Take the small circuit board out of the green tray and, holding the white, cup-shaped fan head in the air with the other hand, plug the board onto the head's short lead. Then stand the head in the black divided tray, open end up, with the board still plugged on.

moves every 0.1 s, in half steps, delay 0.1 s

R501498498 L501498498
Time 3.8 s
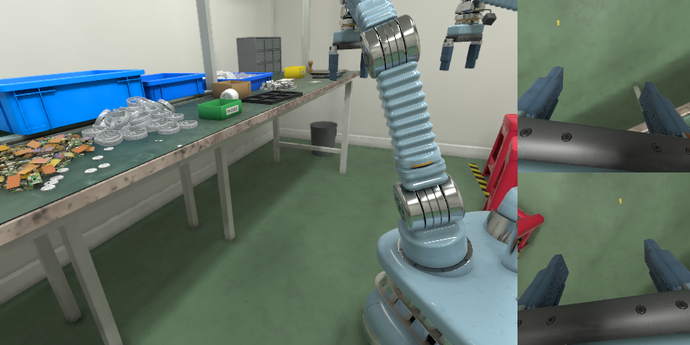C524 R664527505500600500403500474094e691502438 L566527479500600500403500474094e565505408

R501492498 L501492498
R501480498e499482502 L501480498e499482502
R501464498e500464500 L501462498e500464500
R501450498e497454501 L501448498e501454503
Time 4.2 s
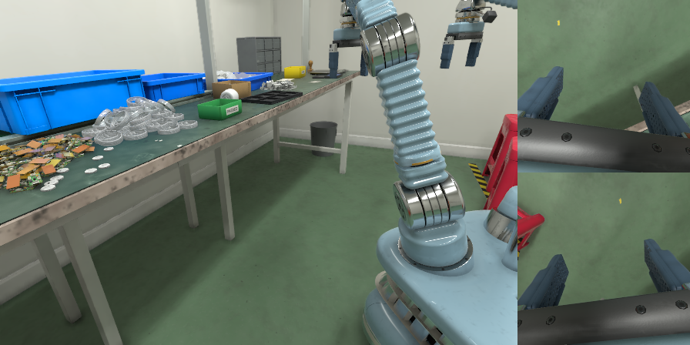C524 R665524505500600500403500474094e691501438 L566525479500600500403500474094e565504408

R501442498e491456505 L501442498e503456508
R500444500e493458506 L500446500e501458507
R501450498e497456503 L500452500e501456503
R501456498e500456500 L501456498e500456500
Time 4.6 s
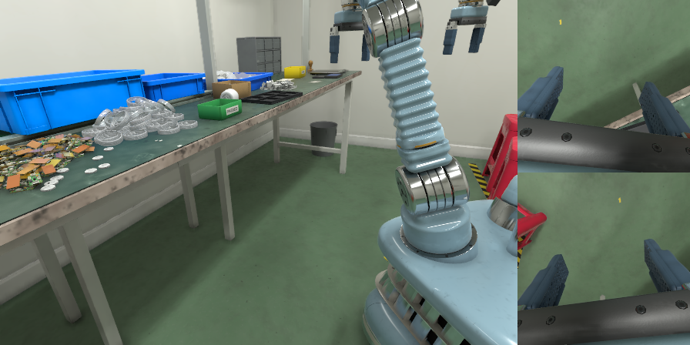C524 R664514505500600500403500474094e690492438 L566514479500600500403500474094e566495409

R501456498e500456500 L502454496e500456500
R501462498e503456497 L501462498e497456497
R501476498e506464496 L500476500e496466494
hold
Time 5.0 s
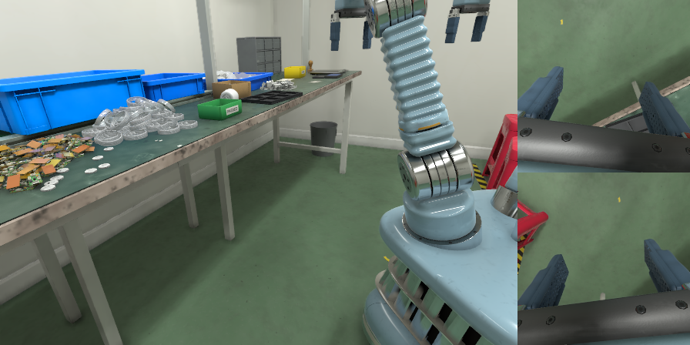C524 R665506505500600500403500474094e690482438 L566506479500600500403500474094e565485409

hold
hold
hold
L499498497500500500482
L482502501504494502500
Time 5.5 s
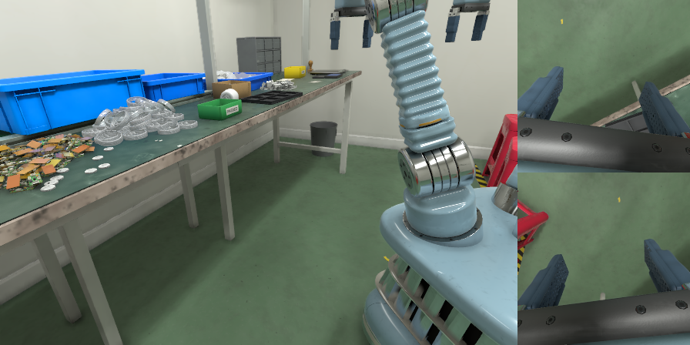C524 R665506505500600500403500474094e691480438 L566506479500600500403500474094e565483408

L462506507505488504500
L434512514508482506500
L417518519512476508500
L403522520515472511500
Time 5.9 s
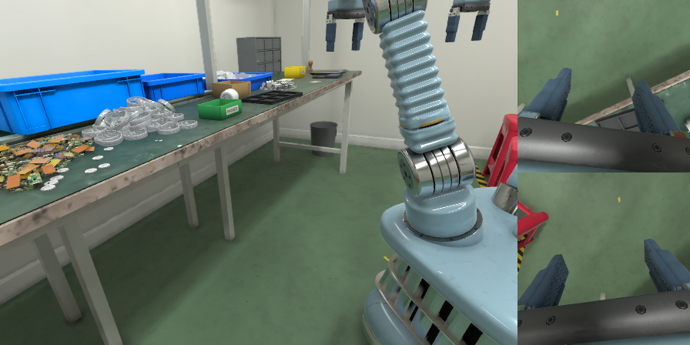C524 R665506505500600500403500474094e691480438 L559508481497600503406499467076e564483407

L401522521515470511500
L398522522515470511500
L397522524515470511500
L397522524515470511500
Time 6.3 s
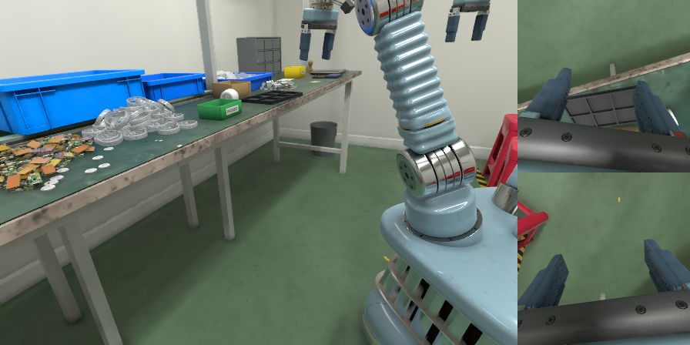C524 R665506505500600500403500474094e691480438 L538513485489599511415496448076e561484406

L397520524515470511500
L396520521515470511500
L398520522515470511500
L398522522515470511500
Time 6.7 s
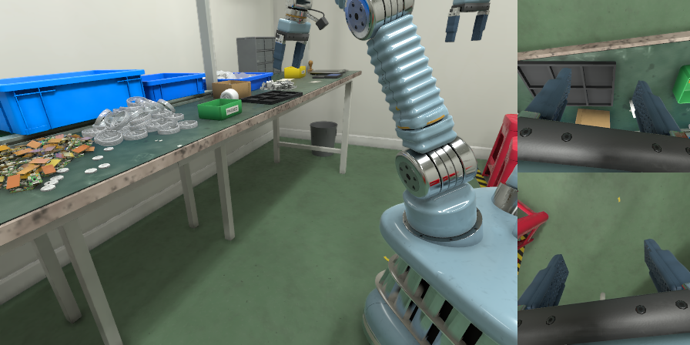C524 R664506505500600500403500474094e691480437 L517518490479596517428497431076e558486409

L398522522515470511500
L399522520515470511500
L398520522515470511500
L400520523515472511500
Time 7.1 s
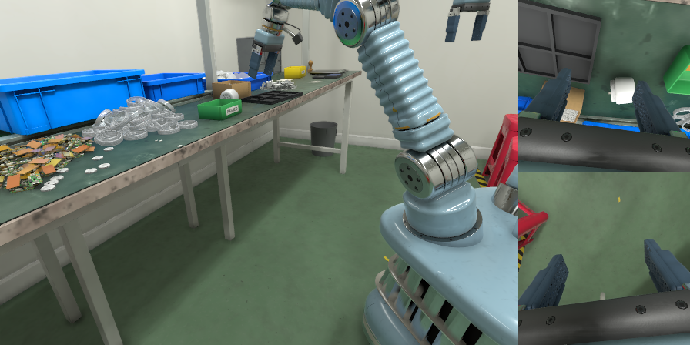C524 R664505505500600500403500474094e691480437 L496523494468593520444499417076e554490416

L405518521515472511500
L424514514513478510500
L445508510509484509500
L472502505505490504500
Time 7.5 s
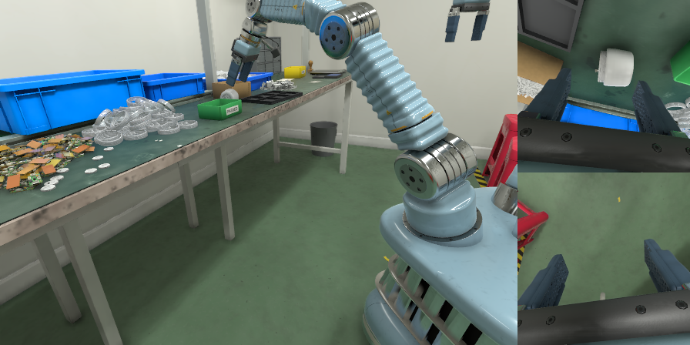C524 R664506505500600500403500474094e691480437 L477528498458588522460504408076e548496424

hold
hold
hold
hold
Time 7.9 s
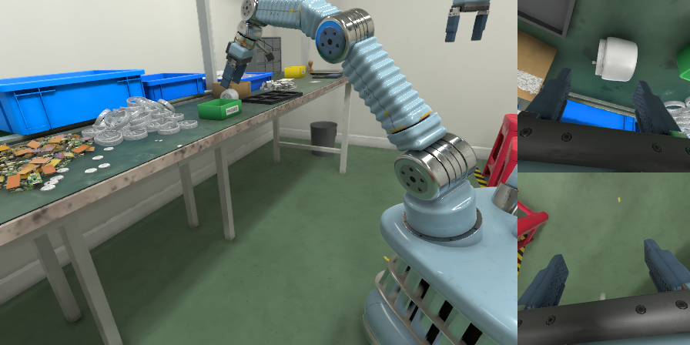C524 R664505505500600500403500474094e691480437 L473529499456587522464505407076e547498426

hold
L503492499
L504492500
hold
L503496499
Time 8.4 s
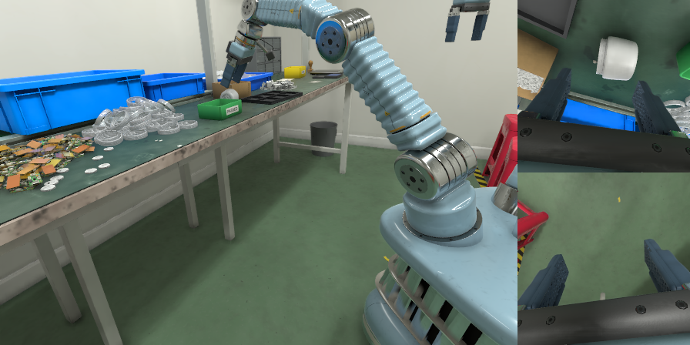C524 R664505505500600500403500474094e691480437 L473528499456587522464505407076e547498426

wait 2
L502512490500498496500
L503530479497496492500
L495546482497496492500
L487554494498498495500
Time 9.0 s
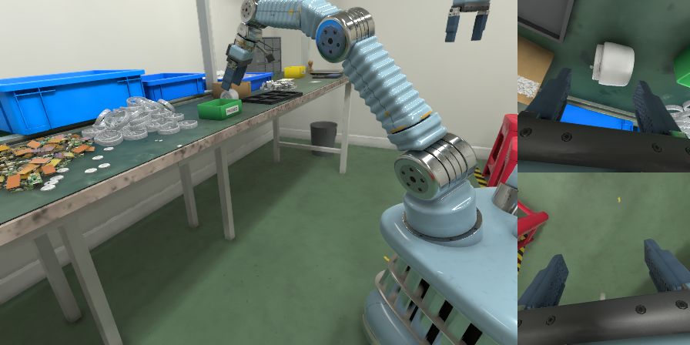C524 R664505505500600500403500474094e691480437 L473531497458588520466505406076e547497425

L483550503
L484536506
L492518503
hold
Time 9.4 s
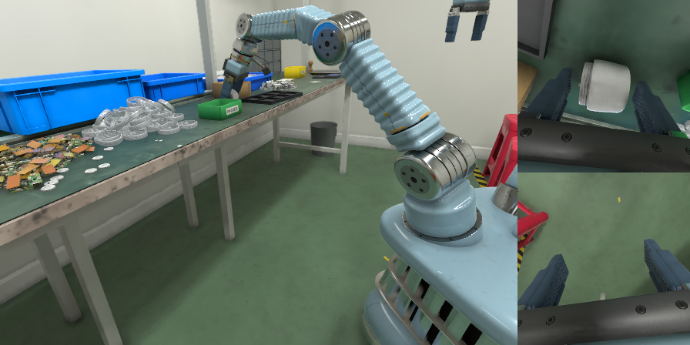C524 R664505505500600500403500474094e691480437 L470542497460590519467505406076e545499426

hold
L501494498500498500471
hold
hold
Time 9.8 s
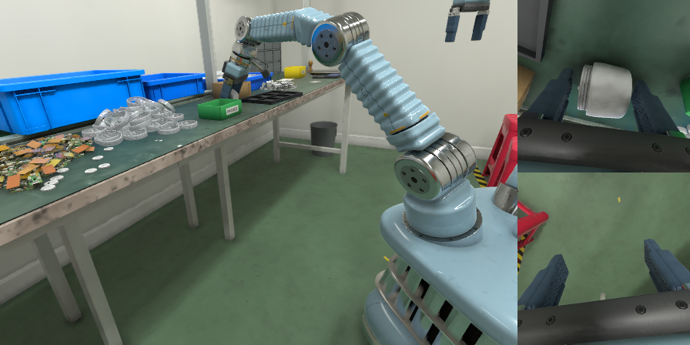C524 R664505505500600500403500474094e691480437 L469543498460590519467505406066e545499426

hold
L503496499500500500493
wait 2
R484500497498500505460 L501476498
R463502494495500511460 L503454499502502501500
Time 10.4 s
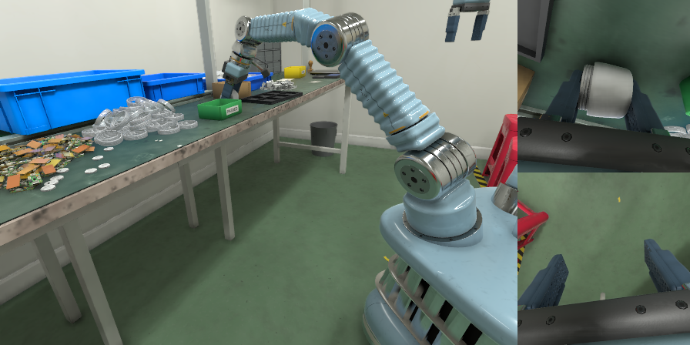C524 R664505505500600500403500474094e691480437 L469543498460590519468505406051e545499426

R440504492492498518460 L506434496502510501500
R424506490491498525460 L511428494504518502500
R411508488489498528468 L518446490505526502500
R404508485486498531500 L522470490507532503500
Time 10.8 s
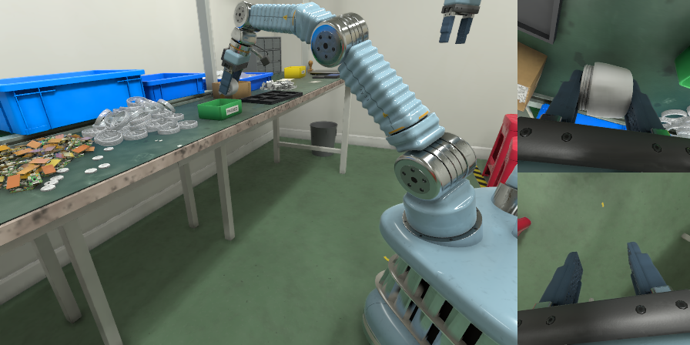C524 R653507504489599495404488474050e688481439 L470532497461589522461506408051e545499426

R400508488486498531500 L525484489507536503500
R402506489486498531500 L525484489507538503500
R400506488488498532500 L527484488507538503500
R403506487488498532500 L527486488507536503500
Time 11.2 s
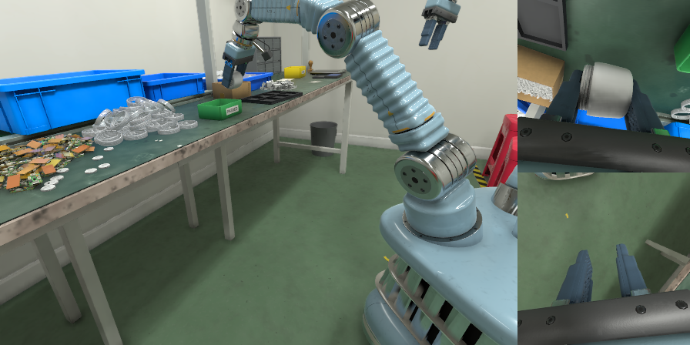C524 R632509501469594485410466475032e682482442 L475528495466587536440509421051e547494415

R403506487488498532500e473508512 L527486488507536503500
R404504489488498532500e470508513 L525484487508536501500
R402504489487498534500e471508515 L525484487508538501500
R403502487485498533500 L527484488507538503500
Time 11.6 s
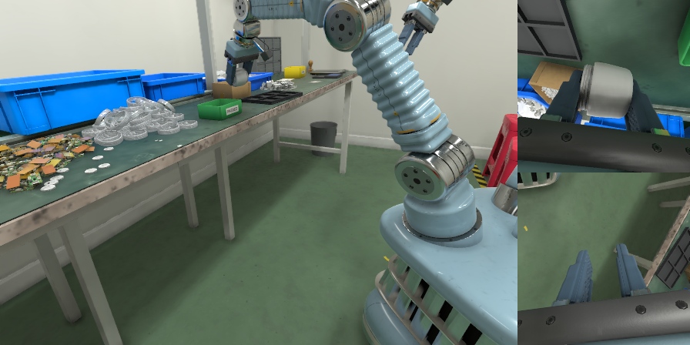C524 R612511499450583476419445477032e677483445 L480526493475584548421511440051e548491407

R405504488486498531500 L527486488505538502500
R404502489488498532500 L528484486505536502500
R404502489488498532500 L528486486507536503500
R404502489487498534500 L528484486507538503500
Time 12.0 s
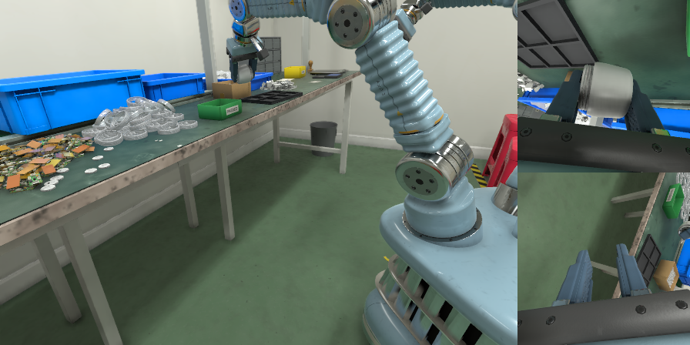C524 R592512497434568467434427482032e671485448 L485523491488581557408512463051e548489402

R404502489488498532500 L528484486507538503500
R404502489486498531500 L528486486507538503500
R406500488486498531500e455524521 L529486485507538503500
R406502488487498534500e453528522 L529484485508538501500
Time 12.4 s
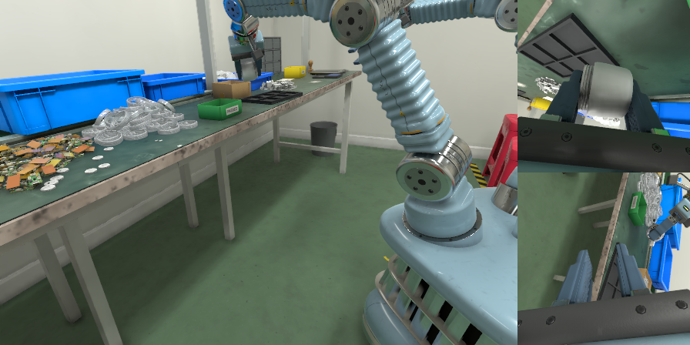C524 R572513494422549460451414489032e664489453 L491521488502578563401511490051e549489399

R406500488488498532500 L527484484506536501500
R406500490488498532500 L529486485505536502500
R407500491488498532500 L527486484507538503500
R407500491485500533500 L528486482507538503500
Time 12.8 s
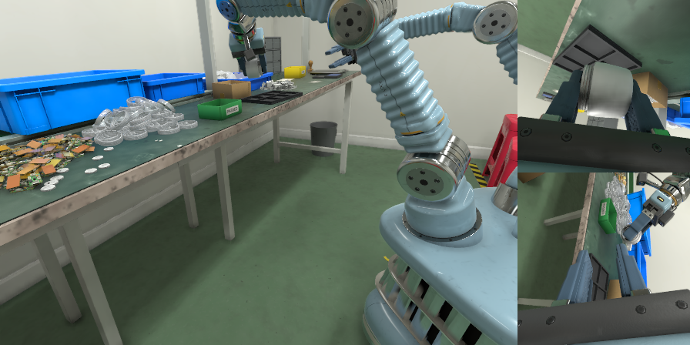C524 R552514492415527455471404497032e654496458 L496519485517575564402509516051e547489399

R407500491485500533500 L528486482507538503500
R410500490486498531500 L530484483507536503500
R414500492489498530500 L530486483505536502500
R418500492489500528500 L525486483505534502500
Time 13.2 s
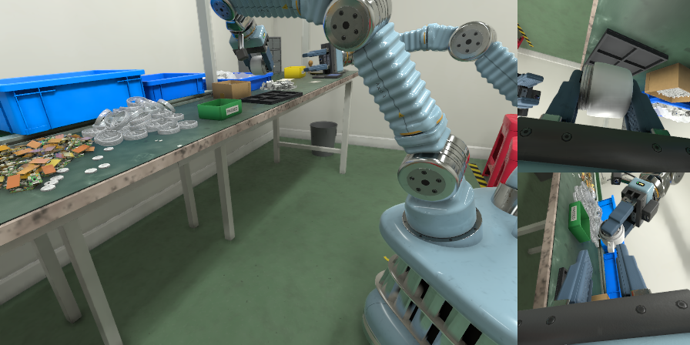C524 R533514490412504452492401507032e643507464 L501516482532572561409505542051e546491399

R437500493489500524500 L522488486505528502500
R457498494492500518500 L517490488504520502500
R479496497 L511492494502512501500
R493496497
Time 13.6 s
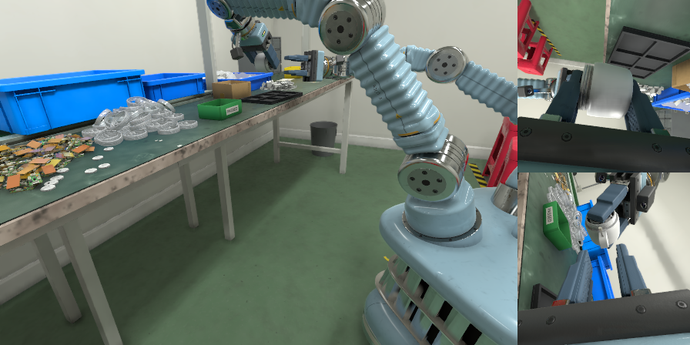C524 R519515489413487452508401514032e633521468 L506515479543571556420501560051e544492401

L503498499
hold
hold
hold
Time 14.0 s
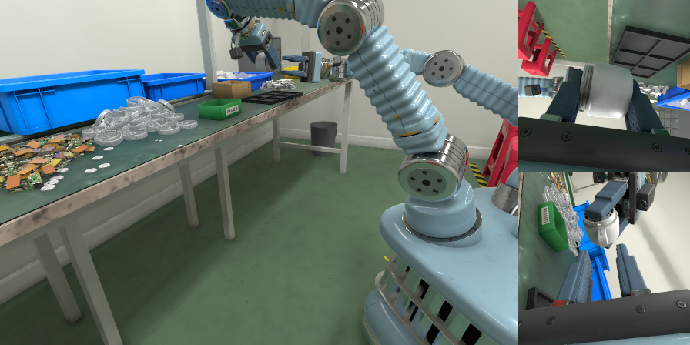C524 R518515489414485452509401514032e632523468 L506515479544571555421501561051e543492401

hold
R503494497
hold
R503494497
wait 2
R493494492
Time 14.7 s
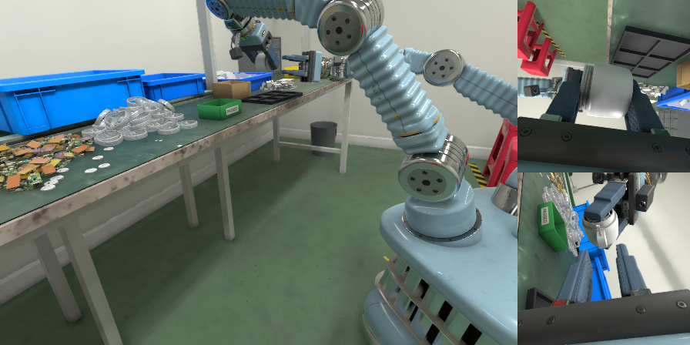C524 R518515489414485452509401514032e632522468 L506515479544571555421501561051e543492401

R482492485
R472492479
R470492480
R473492481501500503500
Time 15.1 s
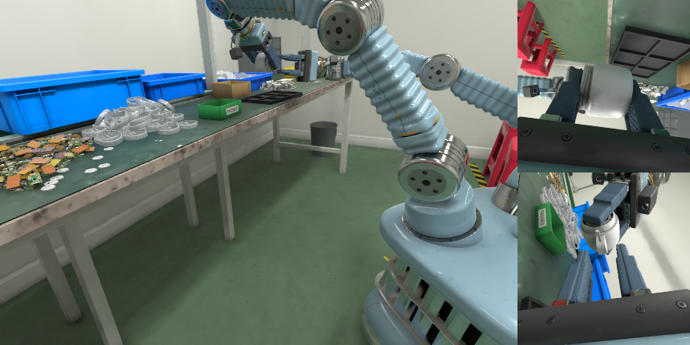C524 R513514486414485452509401514032e629525467 L506515479544571555421501561051e543492401

R480494486
R489494491
hold
R503496497
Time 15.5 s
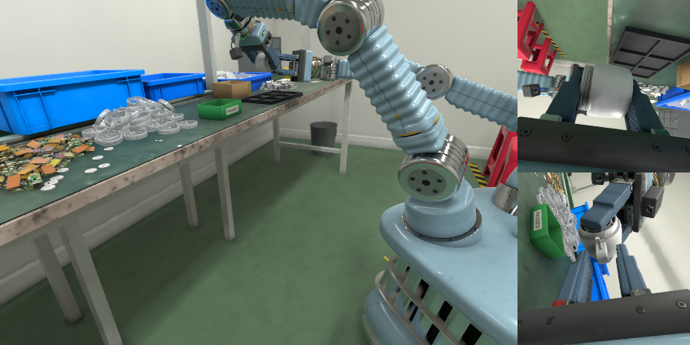C524 R509513484414485452510401514032e625531466 L506515479544571555421501561051e544492401

R505496498500500500468
hold
hold
R503496497
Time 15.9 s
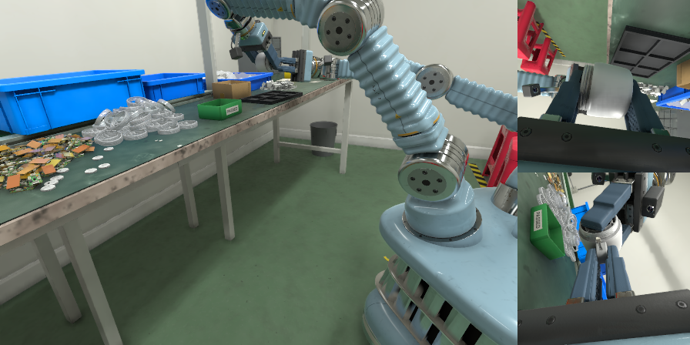C524 R509513484414485452509401514011e625531466 L506514479544571555421501561051e544492401

hold
hold
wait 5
L503496499500500500527
hold
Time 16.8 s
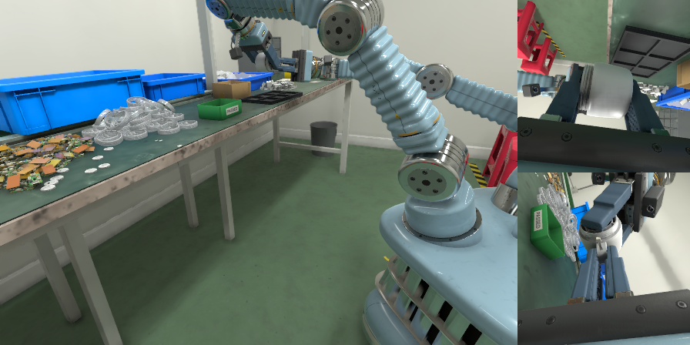C524 R509513484414485452509401514011e625531466 L506514479544571555421501561051e544492401

R503496497
hold
hold
hold
L497488492
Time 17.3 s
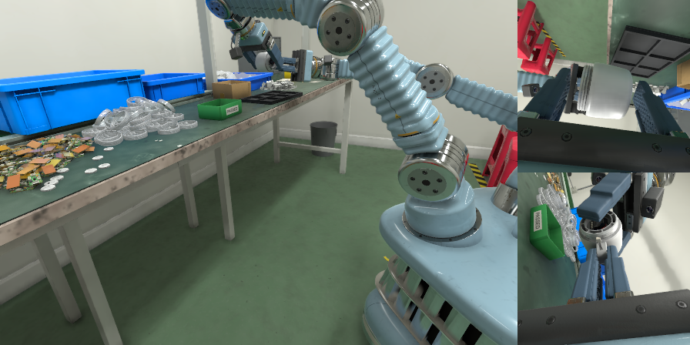C524 R509513484414485452510401514011e625530466 L506514479544571555421501561078e543492401

L487474481
L472458465499500502500
L457444450497498503500
L450460451490496508500
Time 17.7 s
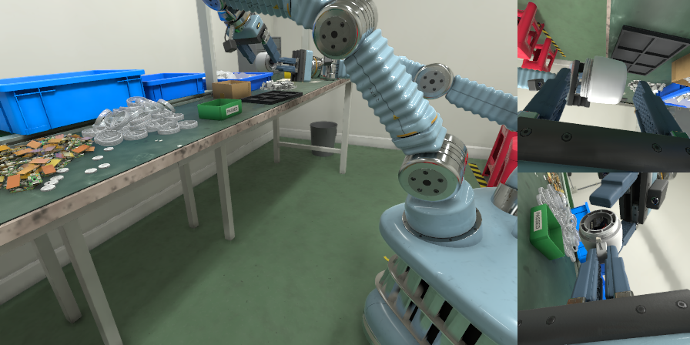C524 R509513484414485452510401514011e625530466 L502509474544571555421501561078e541494402

L450504464479494517500
R504496500496502498500 L454538481470494522500
R503498499492504494500 L456548487469494525500
R500500500483506488500e507470485 L455552488469492525500
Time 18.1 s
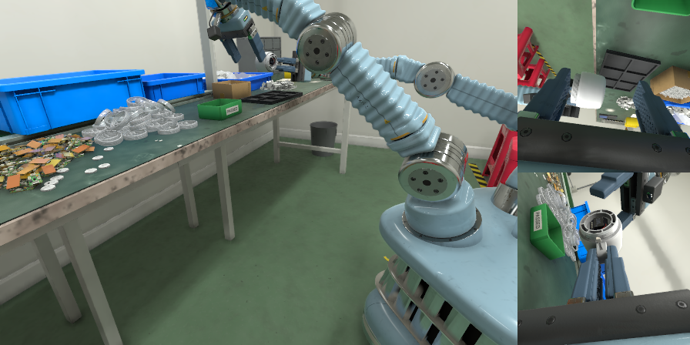C524 R509513484413485453509402515011e626529466 L491511468533583544418501558078e534501409

R500502500477508483500 L456550487469492525500
R501504503472510479500 L456550487469492525470
R500504504470512478500 L456548487470492524500
R498504504470512478500 L456548487470492524500
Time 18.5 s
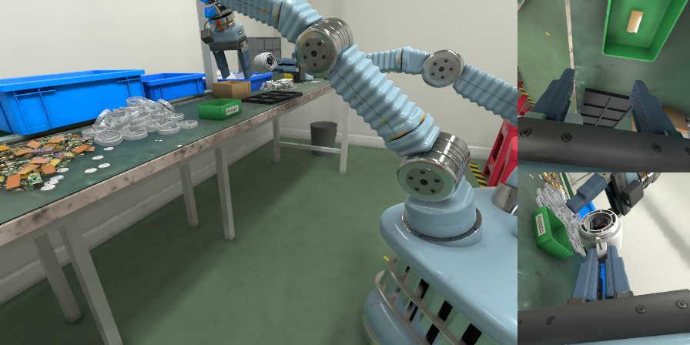C524 R509515484409489460498405532011e628521462 L481522465515595526415499553062e534502414

R498506504470512478500 L456546487470492524500
R499506502470512478500 L462538487474494523500
R498504504469512477500 L470530489481496518500
R498504504469512477500 L484516493488498512500
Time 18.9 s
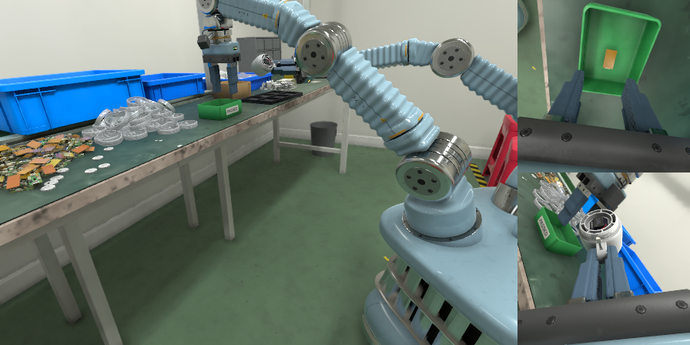C524 R508517485405497470487416552011e631515459 L472531463499600507413496549048e535503419

R499506502470512478500 L493504497493498506500
R501506503470512478500
R499506502470512478500 L503496499
R499506502470512478500
